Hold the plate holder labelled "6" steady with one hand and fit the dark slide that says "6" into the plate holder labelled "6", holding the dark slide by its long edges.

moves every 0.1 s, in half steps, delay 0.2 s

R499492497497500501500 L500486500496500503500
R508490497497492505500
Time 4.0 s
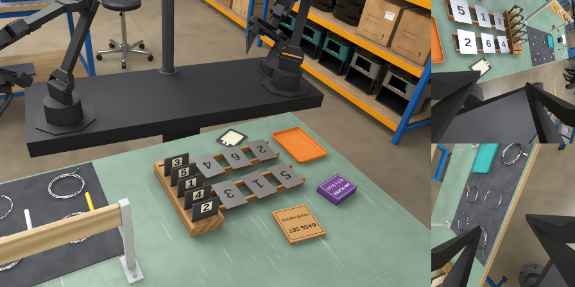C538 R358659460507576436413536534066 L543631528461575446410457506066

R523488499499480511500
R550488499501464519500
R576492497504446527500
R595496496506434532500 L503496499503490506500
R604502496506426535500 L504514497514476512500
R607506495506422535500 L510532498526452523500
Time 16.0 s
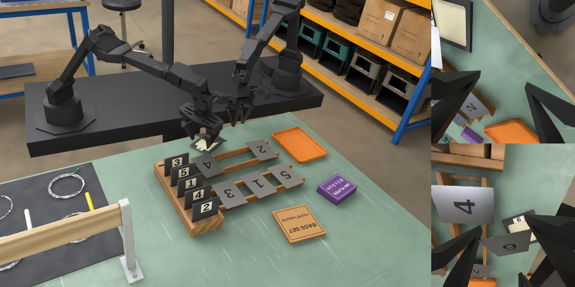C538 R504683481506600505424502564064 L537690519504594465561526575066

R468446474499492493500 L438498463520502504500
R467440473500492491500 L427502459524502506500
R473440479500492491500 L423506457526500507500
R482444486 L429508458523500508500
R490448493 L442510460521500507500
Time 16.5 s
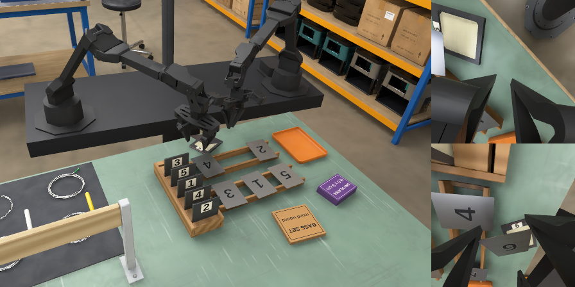C538 R500683478505600507420500560064 L528691514502597476561518577022

L459510467515502506500
R499450497496500491500 L476512474511500506500
L489514483505500503500
L498516490
L499512493
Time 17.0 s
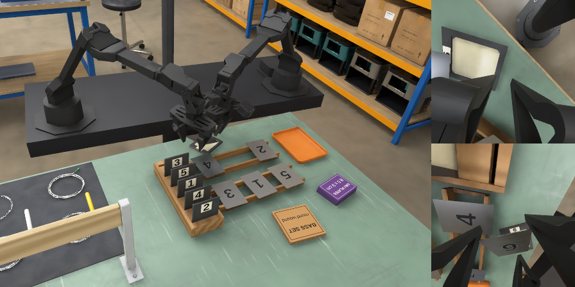C538 R498683477504600508419499558064 L519696509499599490561509579022

L497508492499500502500
hold
L498504495499500502478
hold
hold
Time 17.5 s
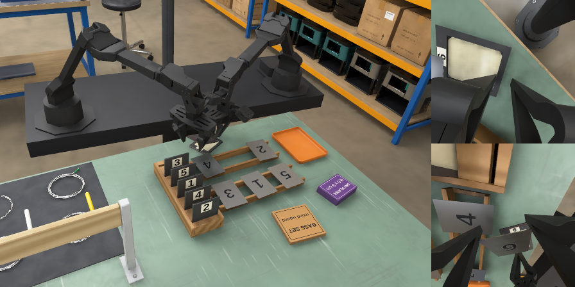C538 R498683477504600508419499558064 L519698508499600491561508579022

hold
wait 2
L504478497492502507500
L512454499482504513500
L525452509475506518500
L539452516471506521500
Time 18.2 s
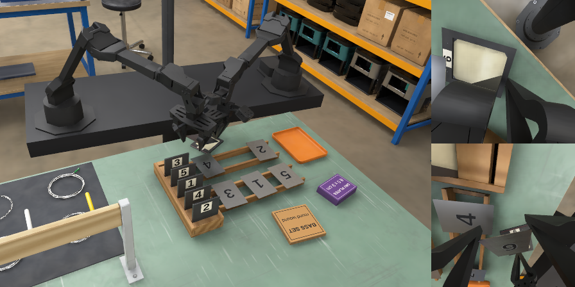C538 R498683477504600508419499558064 L519698508497599488561511578007

L548456521467506523500
L549458523467508523500
L543460521470506523500
L535460516475506518500
L523460508479502514500
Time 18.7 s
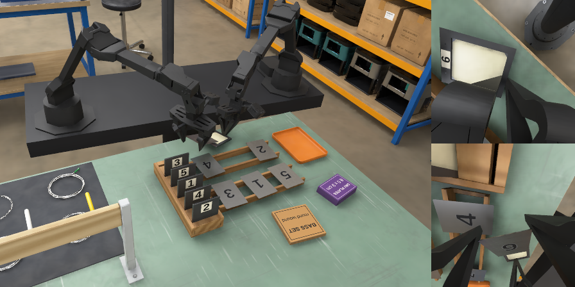C538 R498683477504600508419499558064 L527698513485596475563529572007

hold
hold
hold
R504474497499500493500
R508494497504500493500
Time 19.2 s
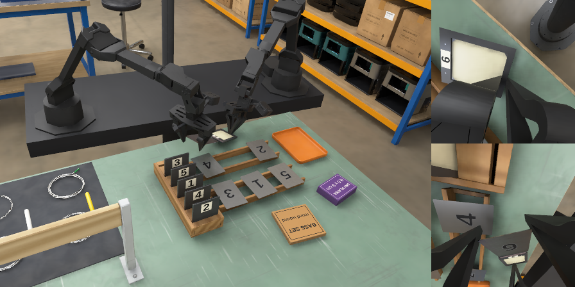C538 R498683477504600508419499558064 L531698515481594470562535570007

R509504496506500492500
R507510495507500490500
R507512495509500491500
R508510497509498491500
R508506502
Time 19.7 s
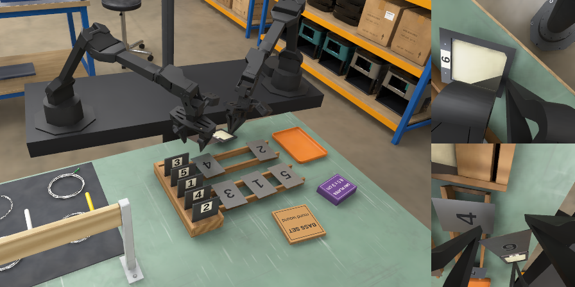C538 R499684477508599511419500558064 L531698515481594470562535570007

R508504506
hold
hold
R504496505
hold
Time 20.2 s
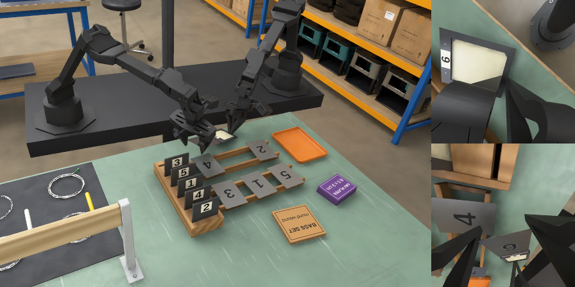C538 R500686477510599514418500558064 L531698515481594470562535570007

hold
R503494506501500498500
R501492507502500501500
R502494510
R502494510
R503492508
R503492506501500498500
hold
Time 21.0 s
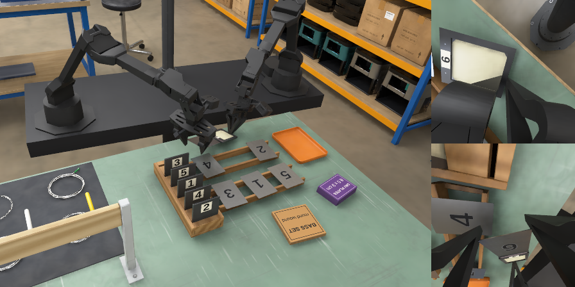C538 R499686478508599515418498558064 L531698515481594470562535570007

hold
R505492503
R507492504499500497500
R509494505
R511492508498500495500
R513494509
R512496511
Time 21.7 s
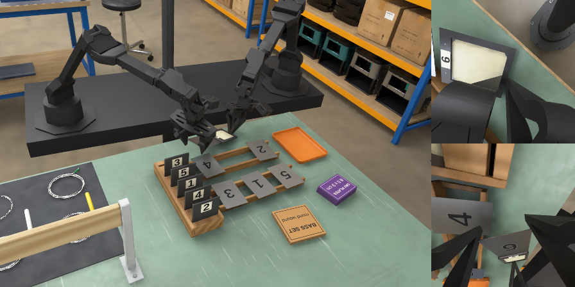C538 R500687479508598515418498558064 L531698515481594470562535570007

R511496513
R512496515
R517494516500502496500
R523490517498502495500
R526490518
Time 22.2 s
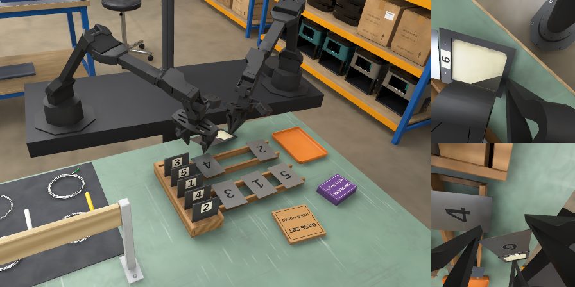C538 R501687481510598515418499558064 L531698515481594470562535570007

R529492522499500493500
R529492522
R526492518
hold
hold
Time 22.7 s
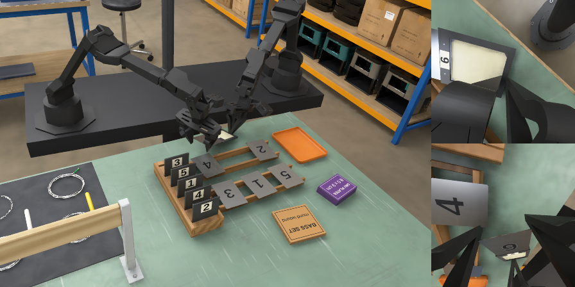C538 R504688484510598515418500558064 L531698515481594470562535570007

hold
hold
R518486505
R522486509497500494500
R529488518
R533492527
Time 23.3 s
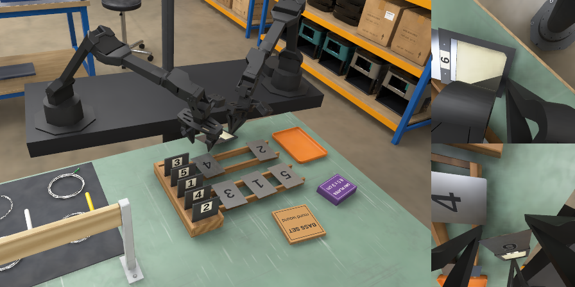C538 R505689485511598515418500558064 L531698515481594470562535570007

R536496535497500496500
R536498539
R537500542498500499500
R537500542
R535498541
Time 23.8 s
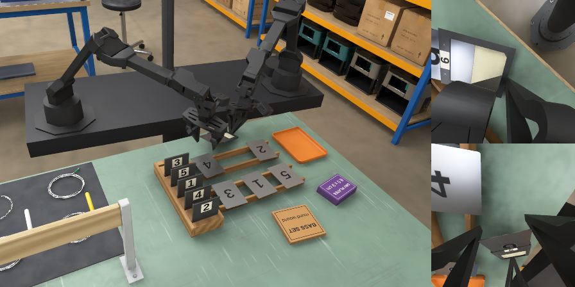C538 R509690490510599514418500557064 L531698515481594470562535570007

R531496536
R524492528
hold
hold
hold
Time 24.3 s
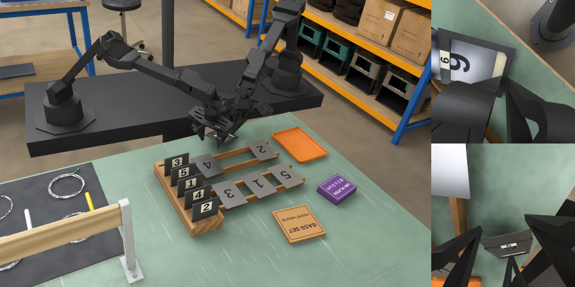C538 R513692494509599514418500557064 L531698515481594470562535570007

R510474503499500493500
R508466497497500492510
R508464497
hold
R505468494
R502470492
R503464490498500490500
R502456488497500489500
R502450483
R500446479 L493462492493502505500
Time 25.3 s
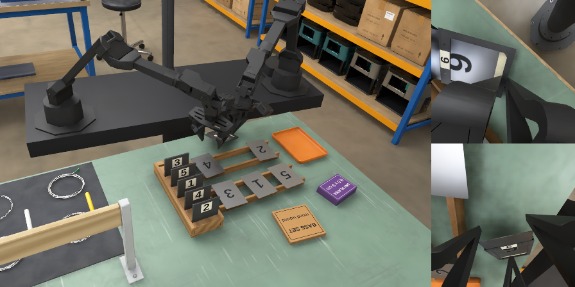C538 R512693494509599514418500557066 L531698515481594470562535570007

R494444477 L493472492500500500500
R490442477497498489500 L496482491508498493500
R483442480496492491500 L496484486516498486500
R481444485495486493500 L497492489524498481500
R479448493494478495500 L496492491527498478500
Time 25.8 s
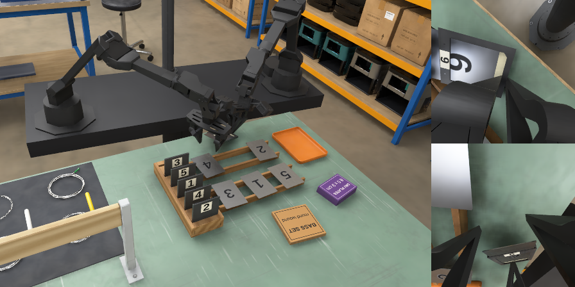C538 R510694491508599514417499556066 L531697515483595473562532572007

R482450500493474496500 L496488491530498477500
R483452502493470496500 L495486493526498480500
R484452505493470496500 L497486494522498484500
R486454506493468496500 L497486494512498490500
R487454507493470496500 L495486493505500496511
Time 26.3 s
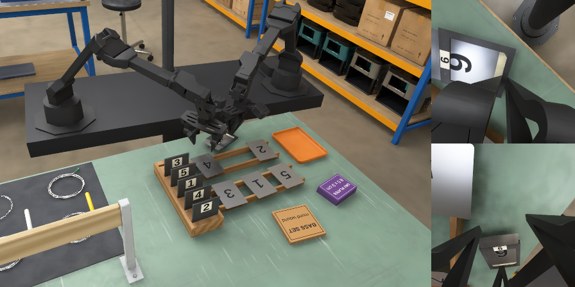C538 R506694490503599513410497543066 L532697514498600492564507576007

R488456505494474495500
R491456504494478495500 L494484495
L495470493493500501500
L497454492486500501500
L504446488479498498500
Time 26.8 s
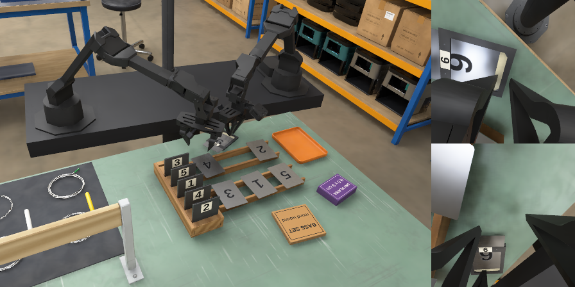C538 R502695491498599512404495526066 L532697514502600497564501577018

L509442482471496496500
L514438478467496494500
L516442474469498495500
L511448479
hold
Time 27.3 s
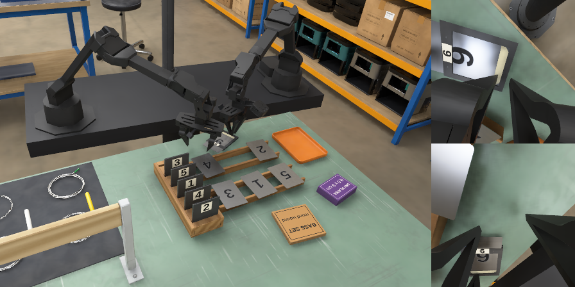C538 R502695491497599511403495525066 L534696513507599488563505578018

L498452490487500502500
hold
hold
R504472500498498495500 L497476496494500503500
R504492500 L498494499497500501500
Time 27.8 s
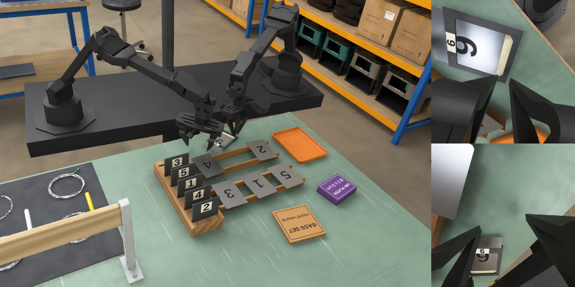C538 R502695491497599511403495525066 L536695512510598483563507577018

R506500501499500497500 L499502497
R507504504 L500506496
R508504506499500497500 L500510496498500499500
R510506507 L499510497
R509504509
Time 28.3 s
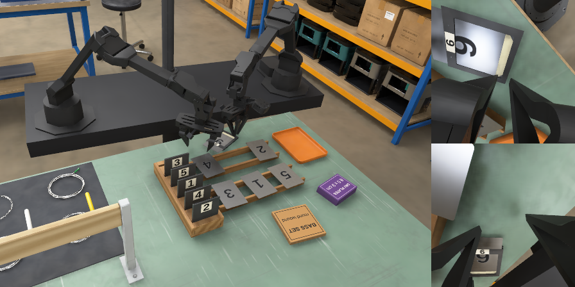C538 R502696492497599511403495525066 L536696511510598483563507577018

R507504508
L499500497499500502500
L499500497499500502490
hold
hold
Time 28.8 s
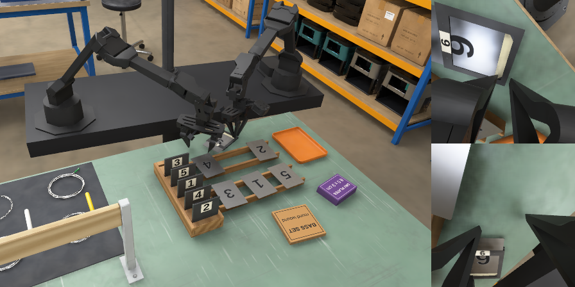C538 R503697492498599511403496525066 L536697511510598483563507578017

L500500500500500500497
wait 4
R509492505499500497500
R512484507
R515484510
R519484515500498496500
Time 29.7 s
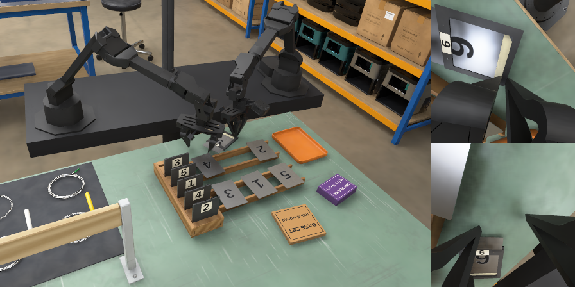C538 R503697492498599511403496525066 L536697511510598483563507578007

R521486516
R521488516
R520490517
R522490523
R521490525
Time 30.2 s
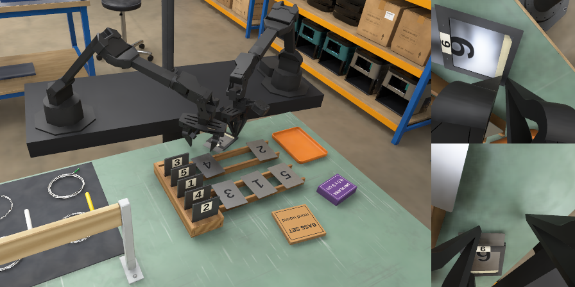C538 R505697494498599511403496525066 L536697511510598483563507578007

R520492526499496497500
R518492525
R516494525
R514494521502496496500
hold
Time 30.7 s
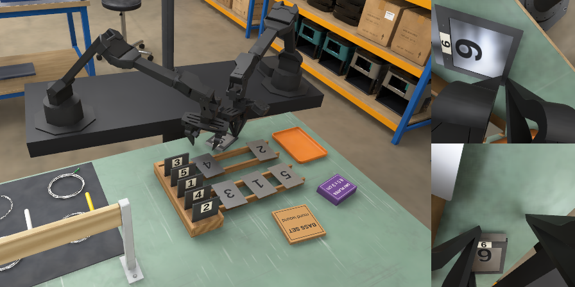C538 R506697496498599510403496525066 L536697511510598483563507578007

hold
R505470503501498494500
R498450490500500491500 L500500500500500500511
R495438484505504487500
R490430477512508481500 L499494497
R489418474519512476500 L493466492494500503500
R489412474526514473500 L489438487490500506500
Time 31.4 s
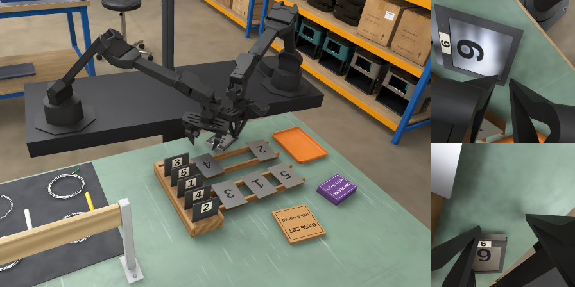C538 R505697495499599512403496526066 L536697511510598483563507578018

R487408477530516473500 L489428490485500508500
R485408481534518475500 L493424496482500509540
R485408481535518473500 L495416509471498512540
R484408483535518473500 L497414523462498516540
R484406483535518473500 L497412532454498519512
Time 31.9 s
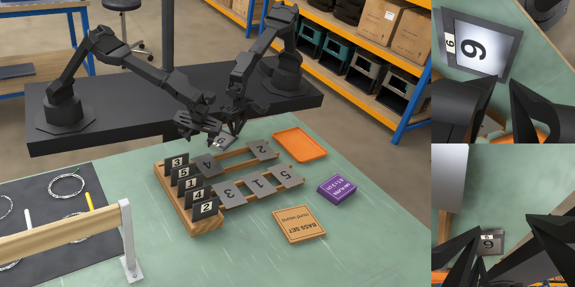C538 R502690492511595531406499535066 L536694511509598480562510578039

R487406482534518475500 L498410538449498520500
R488412485528516476500 L496410541447498519500
R490420488523512478500 L496414543447500519500
R495432493514508482500 L494420537452502518500
L493430530460502515500
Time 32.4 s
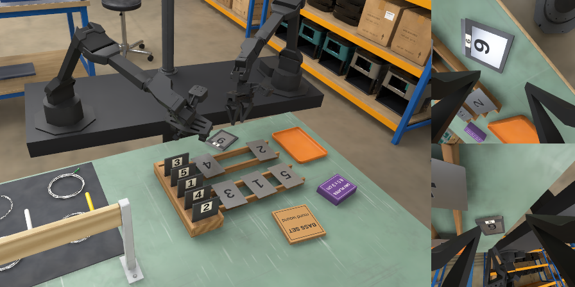C538 R499682489525583550411500545066 L536685518502590457557534574066

L495442518
L495454509
hold
L496466500490502506500
hold
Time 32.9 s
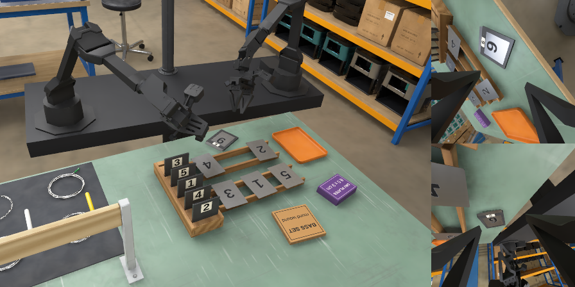C538 R498680488529579554412499548066 L536679523498581442555550567066

hold
hold
hold
hold
hold
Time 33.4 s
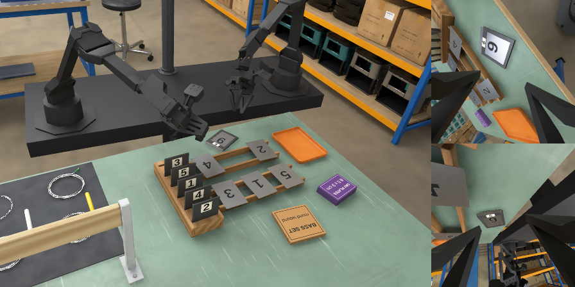C538 R498680488529579554412499548066 L536679523497581441555550567066

hold
hold
hold
hold
hold
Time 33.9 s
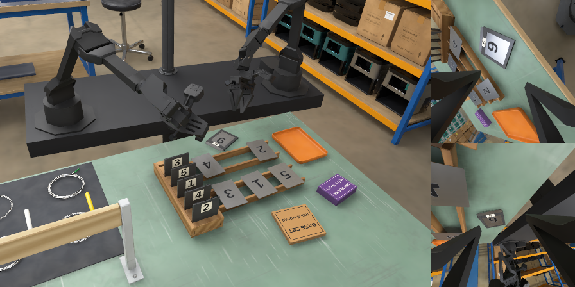C538 R498680488529579554412499548066 L536679523497581441555550567066

done
